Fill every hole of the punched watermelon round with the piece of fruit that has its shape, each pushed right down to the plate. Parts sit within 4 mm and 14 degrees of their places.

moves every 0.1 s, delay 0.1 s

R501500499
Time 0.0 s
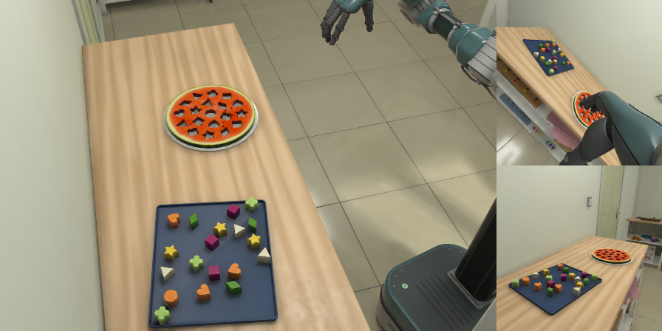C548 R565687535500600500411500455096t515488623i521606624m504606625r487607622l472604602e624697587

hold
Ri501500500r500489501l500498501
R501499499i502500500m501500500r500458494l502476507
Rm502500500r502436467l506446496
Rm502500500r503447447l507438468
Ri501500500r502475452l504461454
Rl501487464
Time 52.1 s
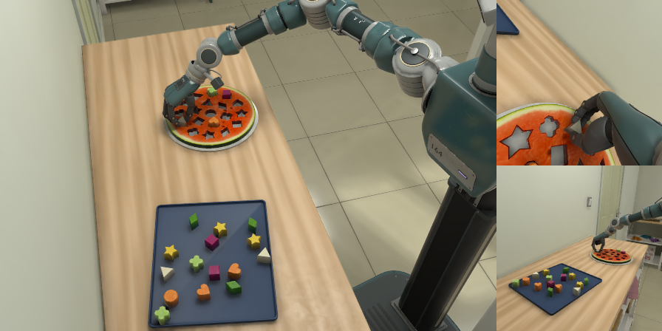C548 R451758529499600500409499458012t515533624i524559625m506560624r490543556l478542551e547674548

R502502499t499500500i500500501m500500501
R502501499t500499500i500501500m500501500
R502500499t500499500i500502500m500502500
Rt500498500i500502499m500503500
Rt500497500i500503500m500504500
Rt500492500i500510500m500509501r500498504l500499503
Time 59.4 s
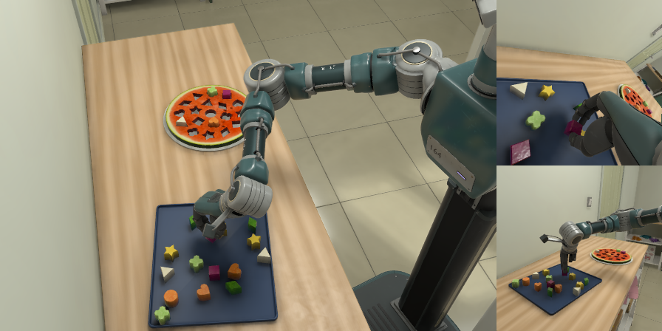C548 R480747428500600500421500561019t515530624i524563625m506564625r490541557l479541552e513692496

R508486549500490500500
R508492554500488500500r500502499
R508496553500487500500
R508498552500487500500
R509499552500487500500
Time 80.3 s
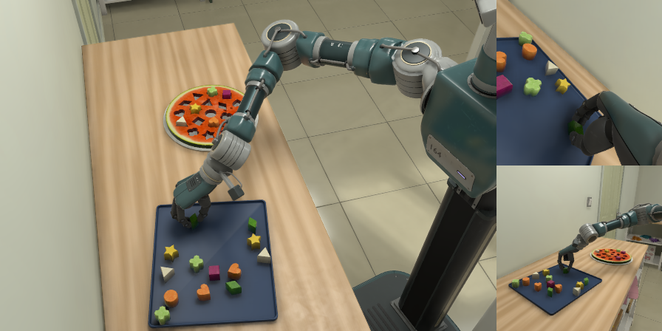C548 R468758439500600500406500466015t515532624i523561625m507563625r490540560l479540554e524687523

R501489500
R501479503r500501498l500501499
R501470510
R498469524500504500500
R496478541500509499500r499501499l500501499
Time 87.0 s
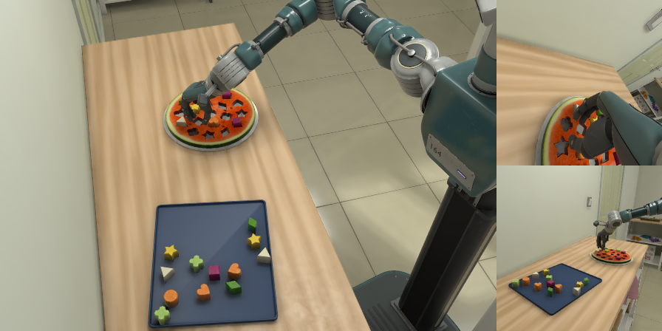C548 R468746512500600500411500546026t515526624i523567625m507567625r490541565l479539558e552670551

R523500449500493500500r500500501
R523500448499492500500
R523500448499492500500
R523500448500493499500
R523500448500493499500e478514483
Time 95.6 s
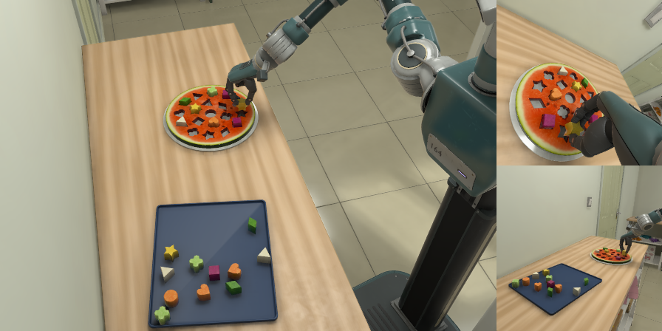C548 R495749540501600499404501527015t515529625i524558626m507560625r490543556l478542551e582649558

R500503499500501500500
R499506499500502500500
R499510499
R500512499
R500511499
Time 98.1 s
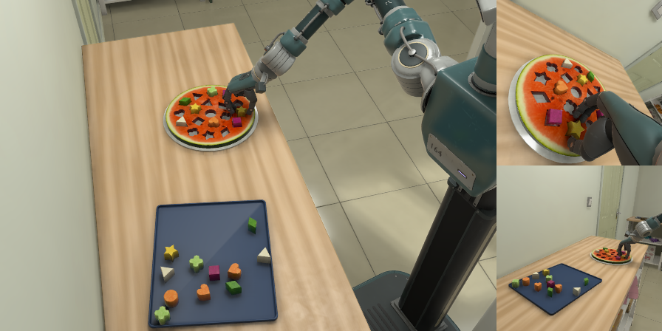C548 R495758540501600499404501528035t515522624i524574625m507571625r490542560l478540556e577655559

Ri499498501r500498504l500500502
R500498499i500496501r500499505
R500492499i500496500r500500502
R501486497r500500502l500500502
R503479487500498500500
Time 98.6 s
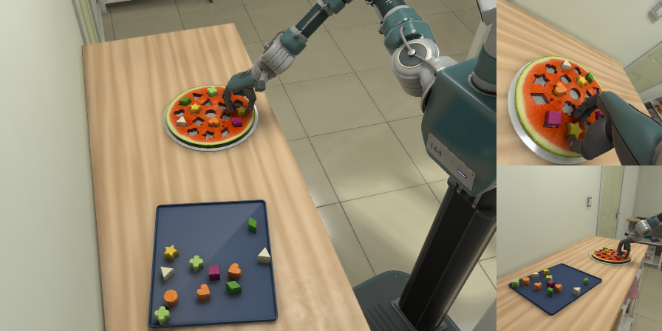C548 R494755540501600499404501528032t515523624i524571625m507571625r490540565l478540558e578653558

R504475475500495500500l501500501
R504480461500489500500l501499501
R504489453500484500500
R504495449500481500500
R505497449500480500500
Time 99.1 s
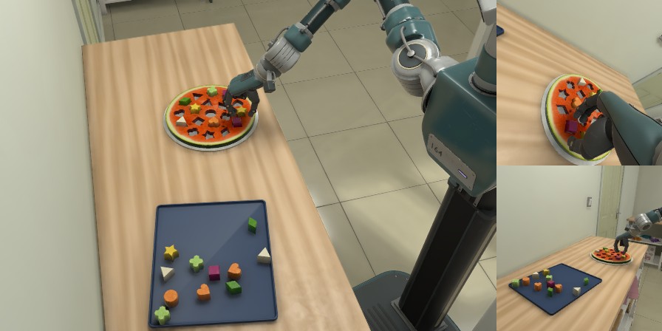C548 R496747520501600499400501507032t515523624i524570625m507571625r490540566l479539560e578651558

R505499449500480500500
R505500449500480500500
R505501449500480500500e483513499
R505501449500481500500
R505500450499481500500
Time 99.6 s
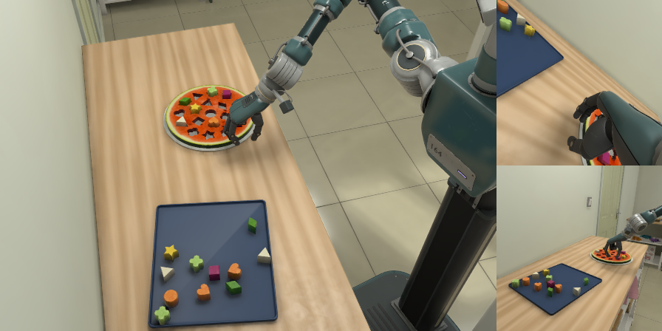C548 R499747496501600500403500474032t515523624i524570625m507571625r490540566l479539560e571654557

R505500450499481500500
R506500449500480500500
R506500449500480500500
R506500450500481500500
R506501450500481500500
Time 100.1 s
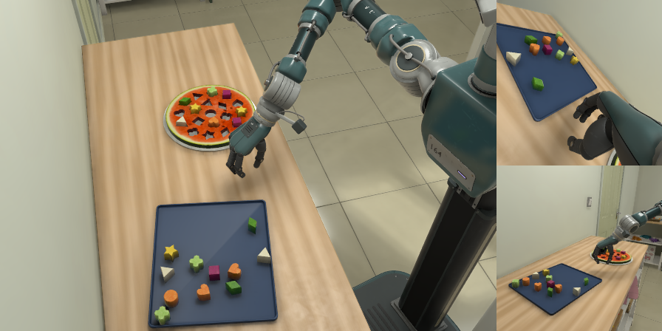C548 R502747467501600499421500439032t515523624i524570625m507571625r490540566l479539560e555667552

R505502449500480500500
R505502450499481500500
R506504453499484501500
R506506459500488501500e475521478
R504508470500493500500
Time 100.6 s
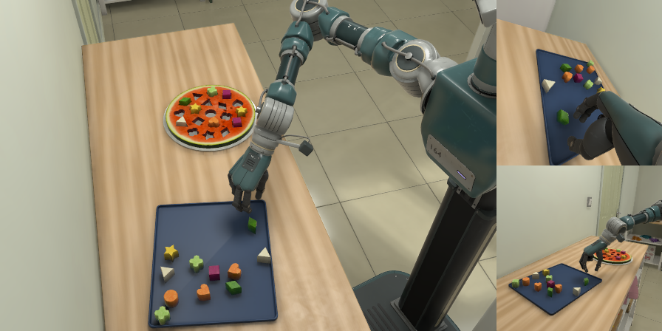C548 R504749442500600499443500418032t515523624i524570625m507571625r490540566l479539560e539682541

R502509482500497500500
R502506493
hold
hold
R502503500
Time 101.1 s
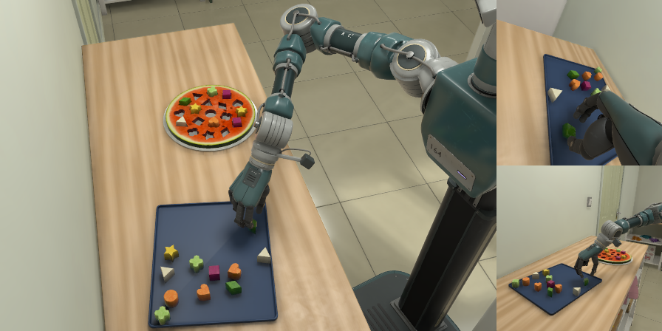C548 R505751437500600499446500416032t515523624i524570625m507571625r490540566l479539560e536685538

R502507500499500500500
R502511500
R501512500
R502511499
R501508499
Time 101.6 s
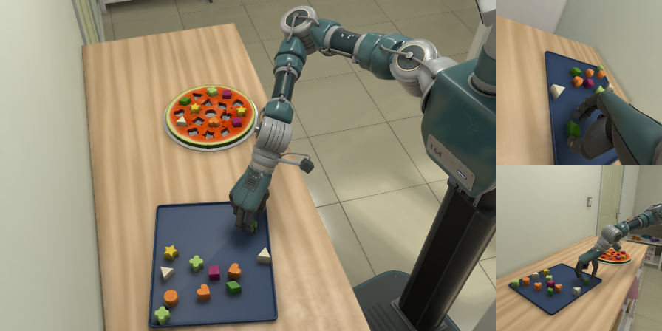C548 R505756437500600498446499416032t515523624i524570625m507571625r490540566l479539560e536687537

R501504500
R501501500
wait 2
Rt500504500i500495500m500495500
R502499498
Rt500504500i500495500m500495500
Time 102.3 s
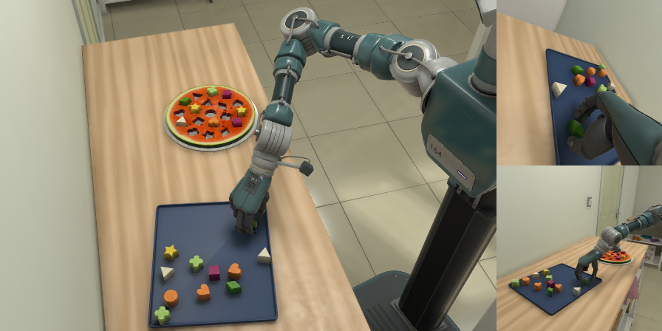C548 R505758437500600498446499416028t515525624i524568625m507569625r490540566l479539560e536687537

Rt500504500i500495500m500495500
Rt500504500i500495500m500495500
R501500499t500504500i500495500m500495500
Rt500501500i500495500m500494500
R501499500t500503499i500499499m500498499
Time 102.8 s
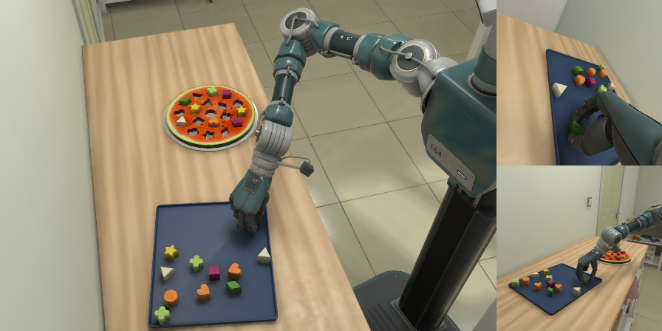C548 R505758437500600498446499416017t515529625i524561626m507561626r490540566l479539560e536688537

R501493500t500508498i499498499m500498498r500500498l500500498
R501485500t501513496i499497498m499497497r500500497
R501475505500501501500i499496499l501500497
R499469514500502501500t501511497i499494498m499494498r500500497l501501497
R495473530500505500500r500500497
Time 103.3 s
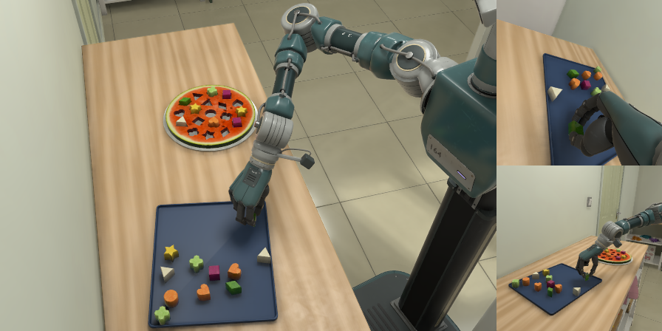C548 R504748440499600498444498417015t516532624i523562625m506562625r490540563l479539557e538683540

R491482544500509499500t500509498l501500498
R489490552500512500500m500495498r500500497l500500498
R489495554500513500500
R488498553500513500500r500501497l500500498
R488499553500513500500
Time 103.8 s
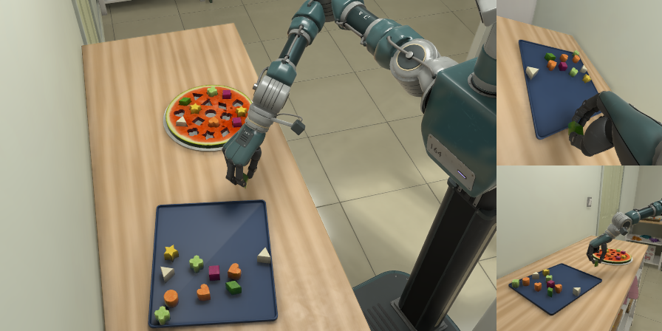C548 R498743466500600498429499430015t515531624i523561625m506561625r490540559l479540554e555667552

R488499554500513500500t501511497r500501498l500501498
R488499554500513500500e527481509
R489499554501513500500
R488499553501513500500r499501499l500501499
R488501553501513500500
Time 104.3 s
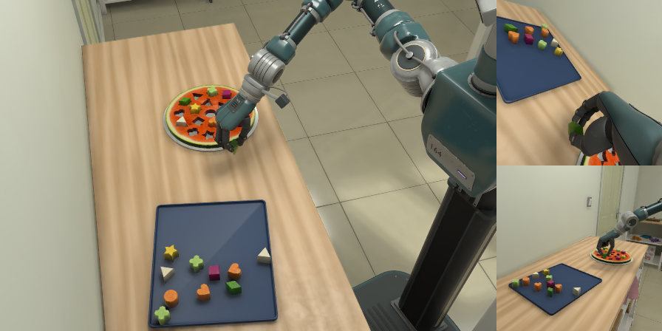C548 R490743496500600499414499449015t515531624i523561625m506561625r490541557l478541552e568656556

R488503552500513500500
R490506547500511500500t500510497r500502499
R492509539500508500500
R494510525
R497510514
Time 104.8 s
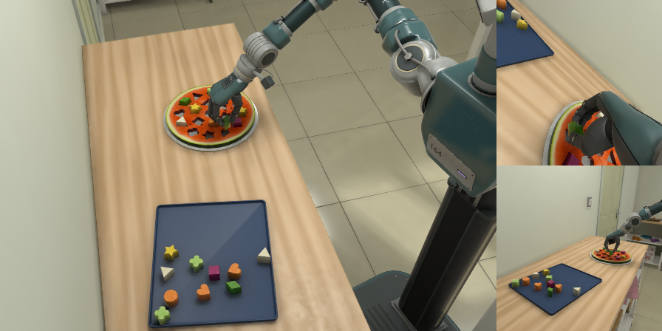C548 R485747518500600498407499464015t515531624i523561625m506561625r490543556l478542551e571653557

R500507504
hold
hold
hold
R501500499500501500500
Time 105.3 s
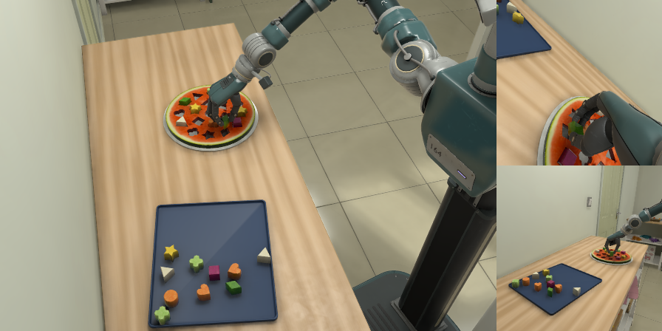C548 R484749520500600499407499464015t515531624i523561625m506561625r490543556l478542551e570653556

hold
R500501498
R499504496501501500500
R499508495
R500510496
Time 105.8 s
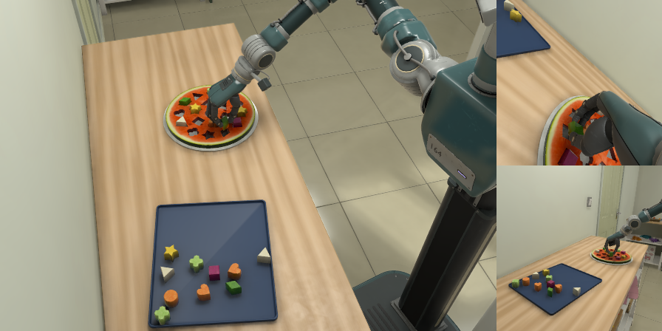C548 R484751519500600499406500466015t515531624i523561625m506561625r490543556l478542551e568654556

R501511498
R502511499
R502510499
R501509499
R501508499
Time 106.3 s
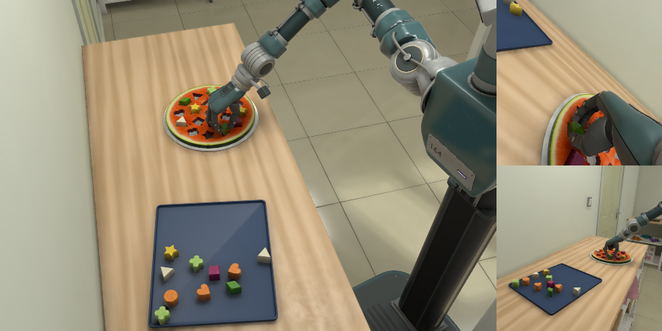C548 R484756519500600499406500466015t515531624i523560625m506561625r490543556l478542551e566657556

R501509499500501500500
R501508499
hold
Rt500511497i500496499m500497499
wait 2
R501502499t500505499i500498500m500498500
Rt500499500i499500500m500499500
R501501499i500501500m500501500
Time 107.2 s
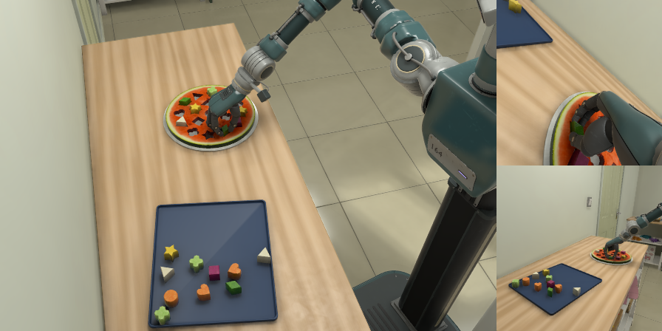C548 R484758519500600499406499466015t515530624i524560625m506561625r490543556l478542551e565658556

Rt500499500i500502500m500502500
Rt500499500i500503500m500503500
Rt500498500i500503500m500503500
Rt500497500
R501499499
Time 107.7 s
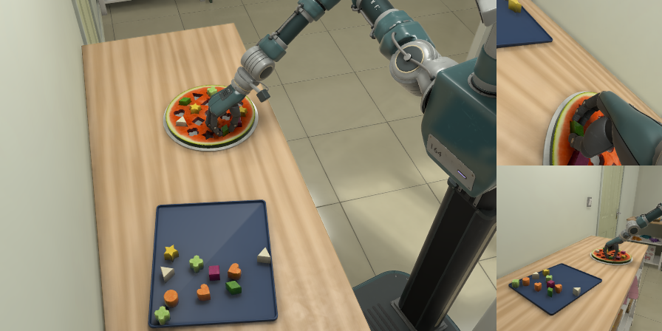C548 R483758519500600499406500466021t516528624i523564625m506564625r490543556l478542551e565658556

R502493499t500497500
R501487497t500499500i500502500m500502500r500499501l500499501
R500479489m500503500r500499502
R497476479500499500500t500501500i500503500r500498506l501498505
R492480465500497500500r500499504l501499504
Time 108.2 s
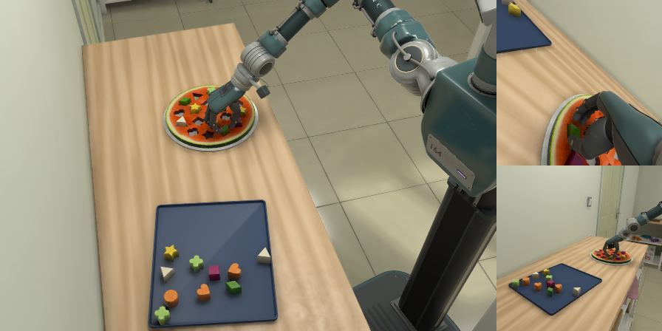C548 R483752517500600499406500466026t515525624i524566625m506566625r490542557l478541552e567656556

R488487454500496500500r500497504l501498504
R487493448500496500500r500499505l500500504
R486496448500496500500l500500504
R486498448500496501500
R487499448500496501500
